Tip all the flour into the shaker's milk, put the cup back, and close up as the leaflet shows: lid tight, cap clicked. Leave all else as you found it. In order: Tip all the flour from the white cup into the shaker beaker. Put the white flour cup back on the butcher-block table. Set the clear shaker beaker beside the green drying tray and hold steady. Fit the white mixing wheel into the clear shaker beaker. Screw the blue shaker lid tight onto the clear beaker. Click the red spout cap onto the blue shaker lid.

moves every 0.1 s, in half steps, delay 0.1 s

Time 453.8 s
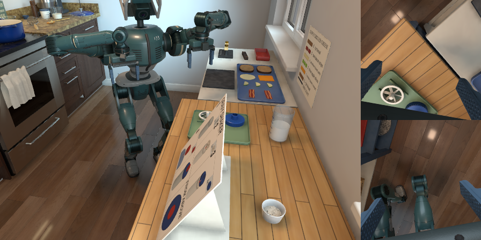C531 R433623547500600500410500457110e360582549 L525611567501600500590499543110e558568632

hold
B502499500
B506496499
B511492499
B517488499
B524484498
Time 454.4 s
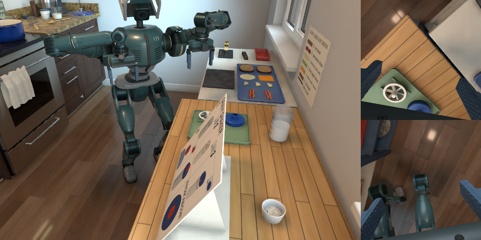C531 R433623543500600500410500457110e359582546 L524611563501600500590499543110e557568629

B529480497
B533477497
B538474497
B542471496
B546468496
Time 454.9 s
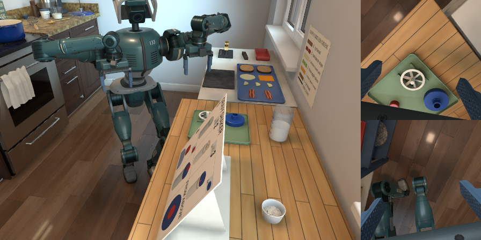C531 R428623522500600499409500458110e355582527 L520611541501600500591499542110e554568609

B548466496
B550464495
B553463495
B555462495
B555462495
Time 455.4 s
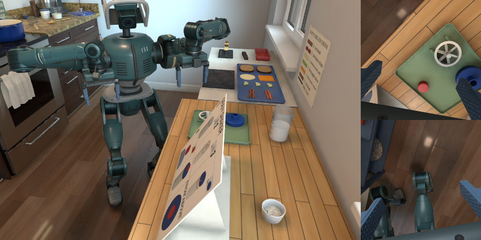C531 R419623489500600500408500460110e347582496 L512611506501600500592499540110e547568574

B554462495
B553463495
B553463495
B551465496
B550466496
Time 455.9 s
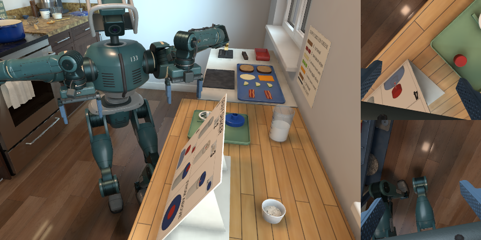C531 R410623454500600500408500461110e337582463 L503611469501600500592499538110e539568536

B545468496
B542471496
B538473496
B534476497
B529480498
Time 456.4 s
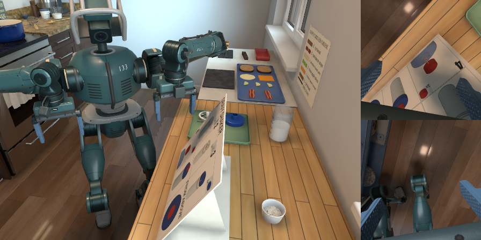C531 R402623426500600500407500463110e329582435 L495611440501600500593499537110e532568505

B523484498
B518488498
B512492499
B506496500
hold
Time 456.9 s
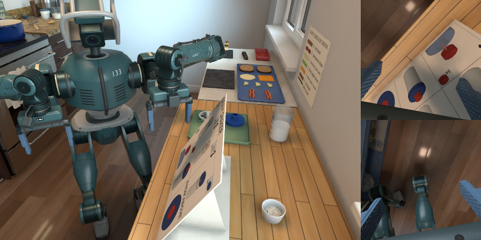C531 R399623414500600500407500463110e325582421 L492611427501600500593499536110e529568491

hold
hold
hold
L507486498497492501482
L518466496493480502500
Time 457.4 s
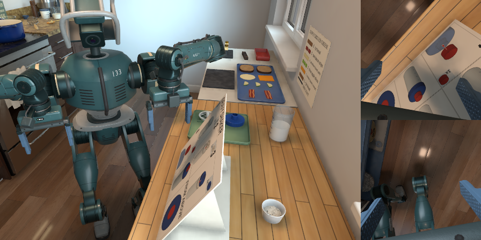C531 R399623414500600500407500463110e325582421 L492611427501600500593499537110e529568490

L536440494486464503500
L550420490481450506500
L562410486478444509500
L573412481477440511500e501478532
L583422475478440513500e499482527
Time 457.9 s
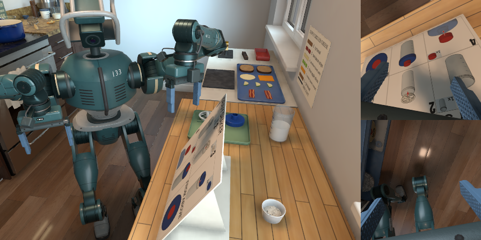C531 R399623414500600500407500463110e325582421 L504592424498599483570513570092e530565497

L589434470479442516500e500490517
L597450467479442518500
L603468463477440522500
L606494459479442524500
L603516456480444527500
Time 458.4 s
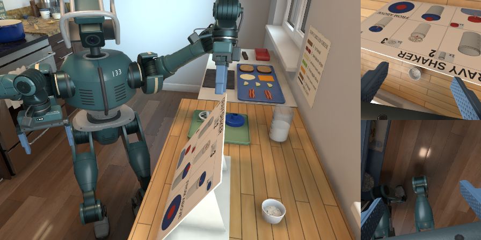C531 R399623414500600500407500463110e325582421 L530578416496592462518538591092e531563502

L597538456479444529500
L588556457478446530500e526540509
L578574460478448532500e530546517
L569586463478450537500e531552520
L556596467479452539500
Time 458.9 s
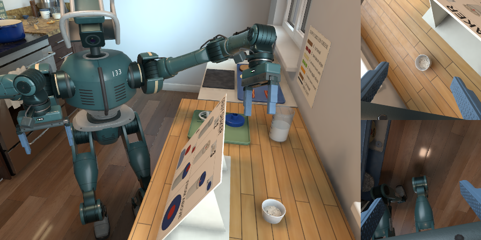C531 R399623414500600500407500463110e325582421 L554591405495582442460551576092e537573502

L547602470479452541500
L537608475478454543500
L529610479479456546500
L522614480481458548500e516556521
L514612484481462548500e512554519
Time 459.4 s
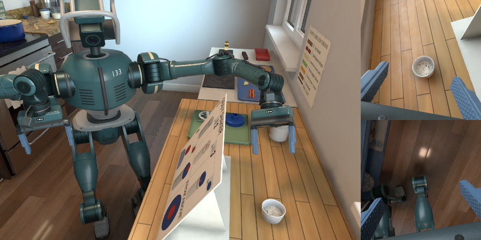C531 R399623414500600500407500463110e325582421 L566619398493566425415536539092e544589508

L510610489481464548500e510554512
L506600489482470544500
L502576494488478534500
L501548498492486523500
L500522500496492511500
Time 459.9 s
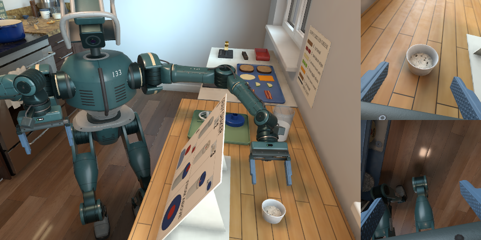C531 R399623414500600500407500463110e325582421 L568644395493552415401503510092e546603511

L500508500499498504500
hold
hold
L497506484
L494514468
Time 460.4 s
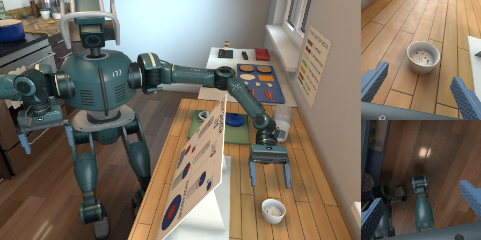C531 R399623414500600500407500463110e325582421 L568646395493550414400500508092e546605511

L490524452
L491528443
L492530444
L495530454
L497524467
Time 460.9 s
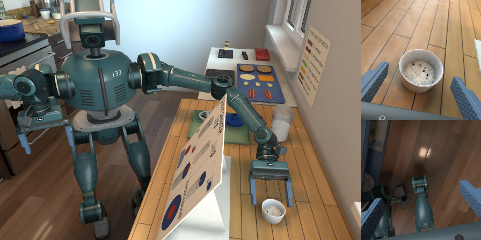C531 R399623414500600500407500463110e325582421 L566653381493550414400500509092e542610498

L497516478
L500506489
hold
hold
L500500500
L500500500500500500460
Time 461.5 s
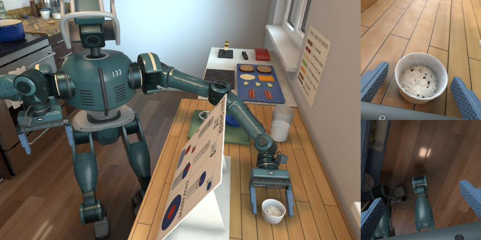C531 R399623414500600500407500463110e325582421 L566655377493550414400500508092e539614491

L500500500500500500460
L500500500500500500460
L500500500500500500460
L500500500500500500460
L500500500500500500460
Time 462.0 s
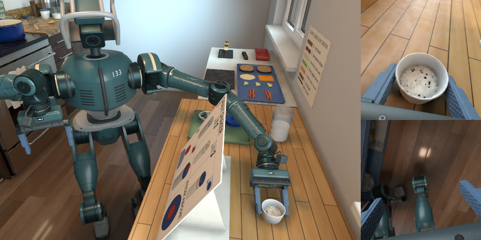C531 R399623414500600500407500463110e325582421 L566655377493550414400500508064e539614491

L500498500500500500490
L500492500500500500490
L501482503500500500490
L508468513500498500500
L518454528
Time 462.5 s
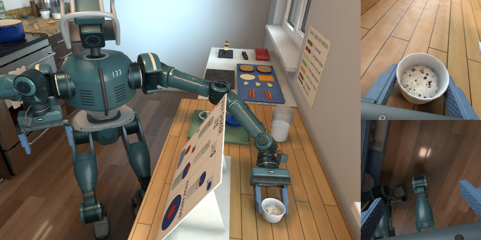C531 R399623414500600500407500463110e325582421 L566654377493550414400500508063e539613492

L529444551500498500500
L539444569500496500500
L545444582500494500500
L545444586500494500500
L547446589500494500500
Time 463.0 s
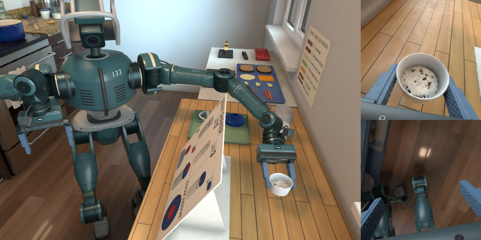C531 R399623414500600500407500463110e325582421 L574640392496550414400500504063e546605507

L545450588500494500500
L546450591500494500500
L547452593500494500500
L547454593500494500500
L545458593500494500500
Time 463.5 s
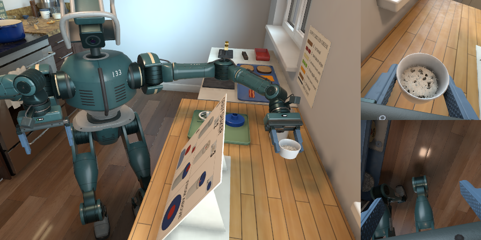C531 R399623414500600500407500463110e325582421 L586626417502550413400500498063e548601529

L545460595500494500500
L544464597500494500500
L544468597500494500500
L545472599500494500500
L543480600502494501500
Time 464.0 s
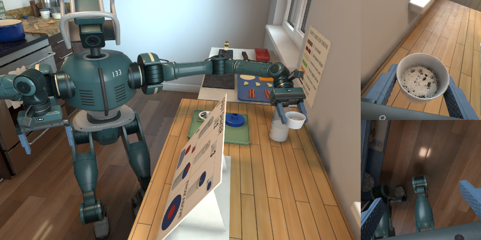C531 R399623414500600500407500463110e325582421 L598616444507550413400500492063e545603546

L544484603502494501500
L542492602500494500500
L542500602500494500500
L537510598500494500500
L532516588500494500500
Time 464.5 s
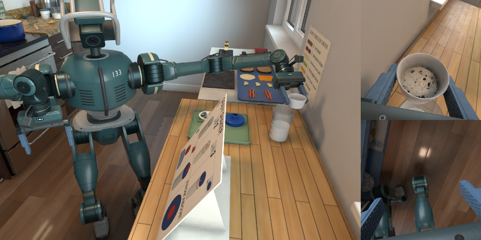C531 R399623414500600500407500463110e325582421 L609613472512550414401500486063e542606556

L524518568
L515514541500498500500
L507508517
L501502504
hold
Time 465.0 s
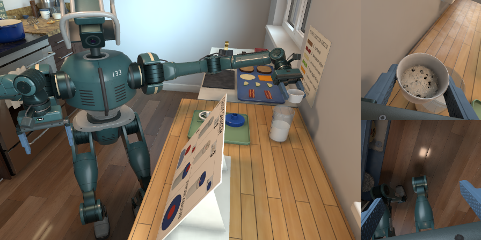C531 R399623414500600500407500463110e325582421 L615617487515550414401500483063e539608560

hold
hold
hold
L501500498505500493500
L501502498512500483500
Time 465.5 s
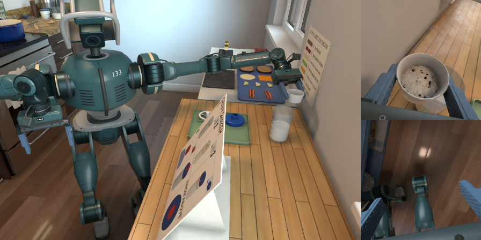C531 R399623414500600500407500463110e325582421 L615617487515550415401500483063e539608561

L501504498523500472500
L502504501531500460500e492508510
L501500498536500453500
L501496498537500450500
L499498497539500450500
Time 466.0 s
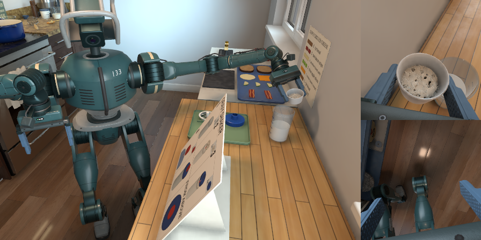C531 R399623414500600500407500463110e325582421 L615617487531561428406533487063e538609563

L495492496537500450500
L493492495537500450500
L493494495536500453500
L494494494534500459500
L496494494531500462500
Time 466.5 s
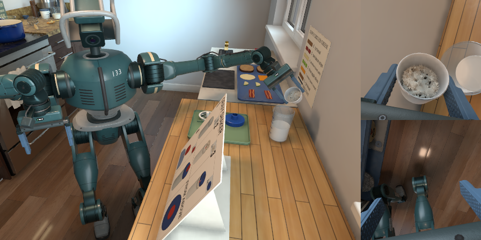C531 R399623414500600500407500463110e325582421 L614616486561562450432573507063e536608567

L494496494527500465500
L493496495525500466500e497504503
L493496495524500468500
L493496495523500470500
L492498493523500472500
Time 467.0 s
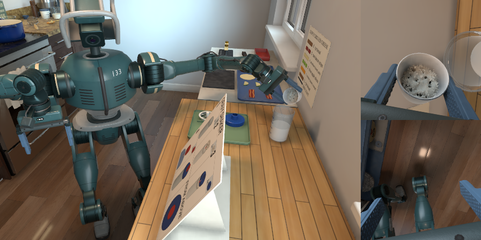C531 R399623414500600500407500463110e325582421 L612614484580549465459587528063e536608567

L492498493521500471500
L492498493522500470500
L490498492523500470500
L488500491523500470500
L490500492523500470500
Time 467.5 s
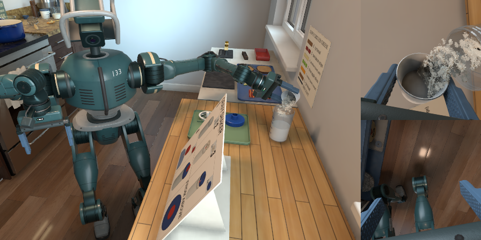C531 R399623414500600500407500463110e325582421 L610614482591532474483587547063e536606567

L490500492523500470500
L488500491523500470500
L488500491524500468500
L488502491525500466500
L489500490526500465500
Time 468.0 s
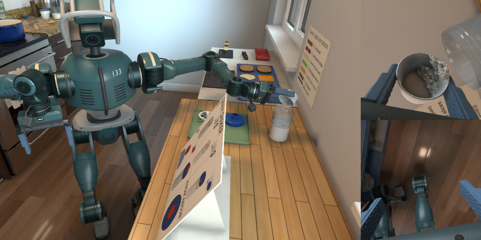C531 R399623414500600500407500463110e325582421 L607614480597510479507575565063e537605565

L489500490527500465500
L490500492527500465500
L490500492525500466500
L493502495518500474500
L495500496512500485500
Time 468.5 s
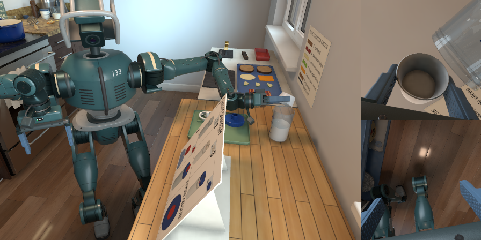C531 R399623414500600500407500463110e325582421 L604614478596483478528551582063e539605561

L496500499507500492500
hold
hold
hold
hold
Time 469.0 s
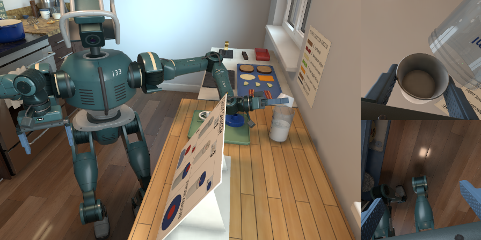C531 R399623414500600500407500463110e325582421 L603614477594477476532543584063e539604561

hold
hold
hold
hold
hold
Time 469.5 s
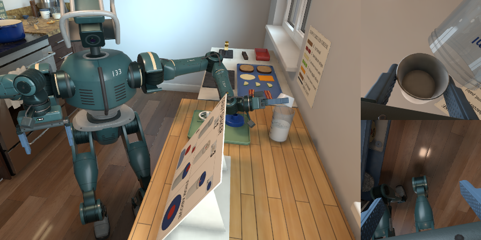C531 R399623414500600500407500463110e325582421 L603614477594477476532544584063e539604561

hold
hold
L504500501492500510500
L507500505484500522500
L513498511472500537500e495506515
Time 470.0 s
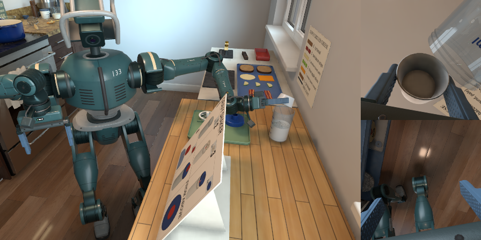C531 R399623414500600500407500463110e325582421 L603614478595479477530546583063e539604561

L518498515460500552500e489510519
L522500516453500560500
L522500516452500563500
L523500519450500567500
L521502518447500570500
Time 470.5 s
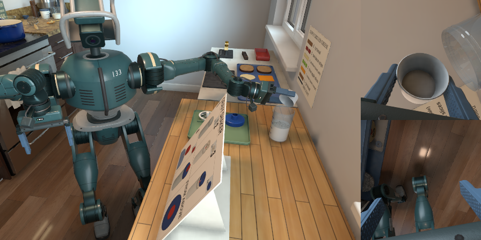C531 R399623414500600500407500463110e325582421 L608614481596517478499581559063e537606566

L520506516447500570500
L517508512448500566500
L513508511448500568500e501510496
L511510510447500570500e505510491
L508510507448502568500e506508489
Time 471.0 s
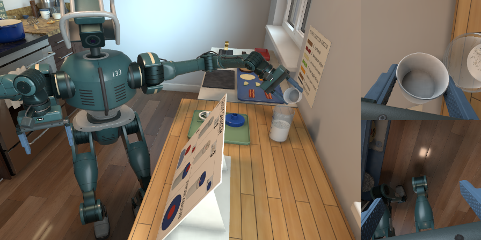C531 R399623414500600500407500463110e325582421 L613615485571557458444581516063e536608567

L506508502449502565500
L498492487457502555500
L489476471467502544500
L478464443479504529500
L470464419489504517500
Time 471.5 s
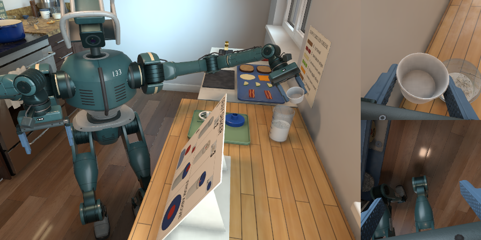C531 R399623414500600500407500463110e325582421 L614614483535563430409540490063e539608562

L460480398494506511500
L458500393495506509500
L456516391494506511500
L456524391494506511500
L456532393493506508500
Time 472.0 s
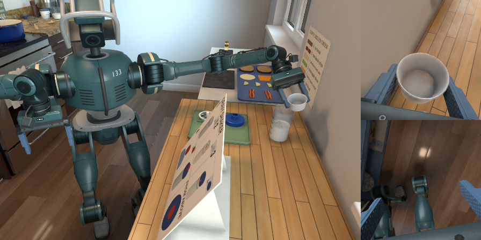C531 R399623414500600500407500463110e325582421 L604610457523561424404527493063e544604550

L455538395493508508500
L456542397495508509500
L454544398494506511500e506490441
L453546400494506511500
L454546403493506508500
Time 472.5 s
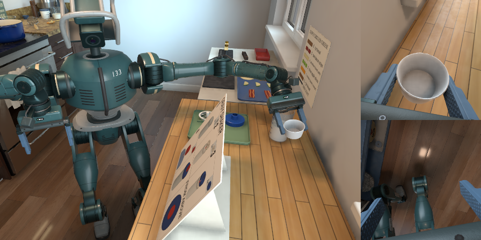C531 R399623414500600500407500463110e325582421 L592621428512559420402518498063e547602535

L454552403495506509500
L452552402494506511500
L450554403494506511500
L451556406493506508500
L452556410493506508500
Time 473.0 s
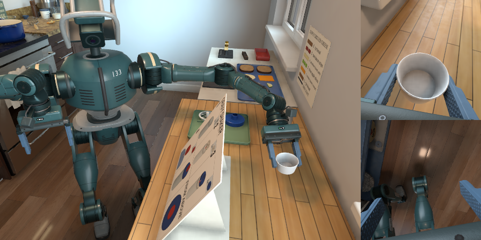C531 R399623414500600500407500463110e325582421 L579635401502555417400508503063e547604515

L449558411494506511500
L455556424495504509500
L462552440495504507500
L477544464
L489534483499500502500
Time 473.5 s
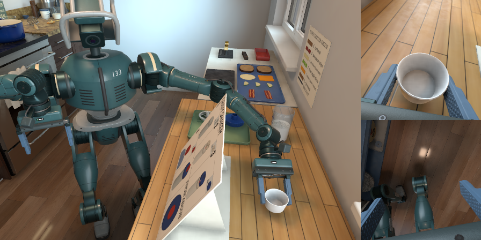C531 R399623414500600500407500463110e325582421 L567649379493550414400501508063e541615494

L498522495
L500514500
L502506501
L500502500
hold
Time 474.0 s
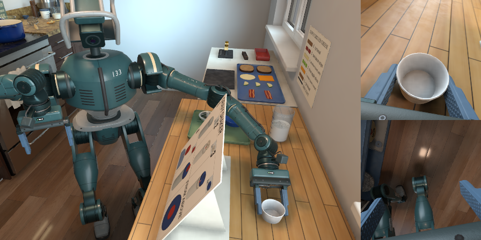C531 R399623414500600500407500463110e325582421 L566655377493550414400500508063e539618492

hold
hold
hold
hold
hold
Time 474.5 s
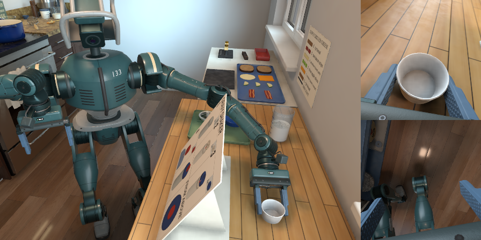C531 R399623414500600500407500463110e325582421 L566655377493550414400500508063e539618492

hold
L501502503500500500537
L501500503
L501498503
L501496503
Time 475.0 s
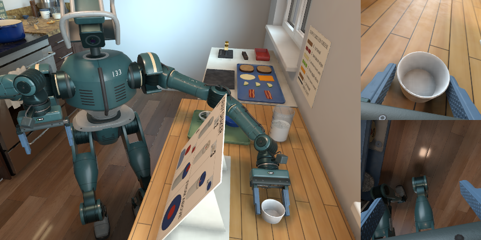C531 R399623414500600500407500463110e325582421 L566655377493550414400500508076e539618492

L501492509
L502482518
L505468534e521472542
L508456550
L514446567498498499500
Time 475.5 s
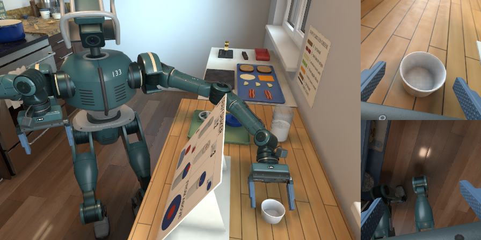C531 R399623414500600500407500463110e325582421 L567651381493550414400500508100e542615498

L521440582494494500500
L528436593492494499500
L531436598494494500500
L532438601494492500500
L533438603492492499500
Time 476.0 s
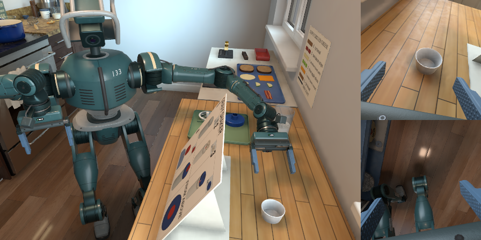C531 R399623414500600500407500463110e325582421 L572636404498546411400501503100e548607523

L532438605492492499500
L532440605492492499500
L530444604492492499500
L532450607492492499500
L532454611492492499500e468504582
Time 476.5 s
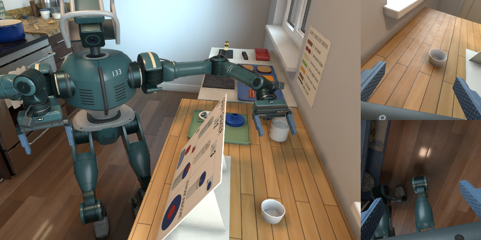C531 R399623414500600500407500463110e325582421 L580620433506539408400502494100e544604550

Re503504499 L531458613492494499500e464512576
L533468614492494499500e460514571
L533478616492492499500e457514567
L533494616494492500500e454520562
L531508613494492500500
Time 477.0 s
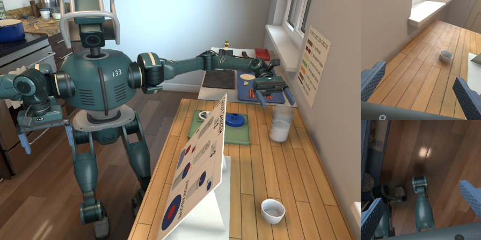C531 R399623414500600500407500463110e325582421 L589611464514531406401502486100e533607571

L529528608491492501500
L529546604492492499500
L524564592492492499500
L520572575494494500500e469558516
L515562552496496501500e477558505
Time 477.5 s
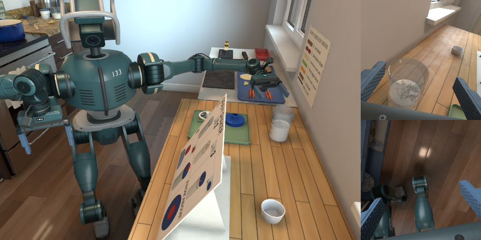C531 R399623414500600500407500463110e325582421 L596620493521524405402500479100e521616583

L508542531497496501500
L503520514
L501506504
hold
hold
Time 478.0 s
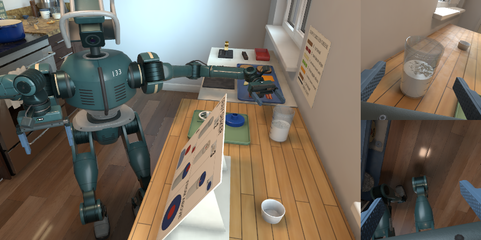C531 R399623414500600500407500463110e325582421 L598630501523521405403499476100e518624584

hold
hold
hold
L501498498
hold
